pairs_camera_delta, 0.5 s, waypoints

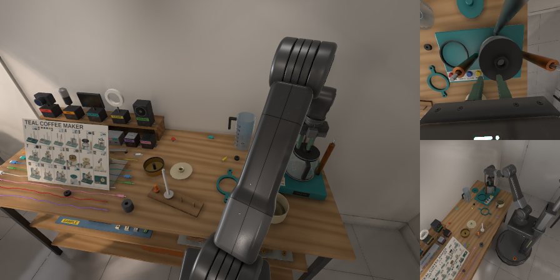R 389 25 835, 1 76 65, 97 15 -18, 28. Base. Camera 780, 0 -77 -64

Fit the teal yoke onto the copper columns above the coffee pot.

position x=-173 y=+88 z=+8 rotation rx=-0.6 ry=-1.7 rz=-0.9 grip=-2 | base forward=+0 left=+0 turn_left=+0.0
